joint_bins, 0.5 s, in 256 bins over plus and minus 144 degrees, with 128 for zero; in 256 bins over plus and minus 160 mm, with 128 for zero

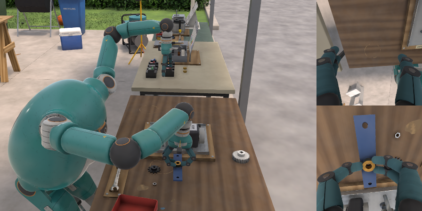R joints 118 56 -72 97 102 -95 -120, 508 -102 63, -7 -1 -100, -99 -14 8, 17, tips 0 -21 129, 12 13 131, -12 15 131. L joints 72 134 -33 99 -53 99 -85, 349 498 238, 0 0 -100, 0 -100 0, 126, tips 0 75 145, 12 -74 147, -12 -74 147. Torso joints 352. Base. Camera 651 -1141 829, -19 88 -44, 98 21 0

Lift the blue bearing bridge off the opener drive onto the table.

124 127 126 129 125 132 128 6 128 128 128 128 128 128 128 128 128 128 128 128 128 128 128 128 255 128 128 128 128 128 128 128 128 128 128 128 128 128
